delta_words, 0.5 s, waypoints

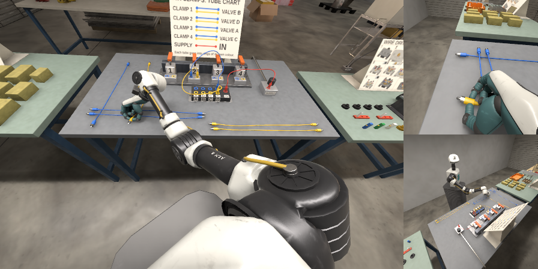R -304 507 422, -13 86 -49, -96 0 27, 1, tips 18 34 106, 19 57 107, 6 44 68, -10 41 61, -21 40 55. Base. Camera 504, 5 82 58, 100 -6 0

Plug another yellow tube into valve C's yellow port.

R left 1 up 16 away 5 tipaway 0 close 1t502519489i503482488m500501495r500501496l500501496
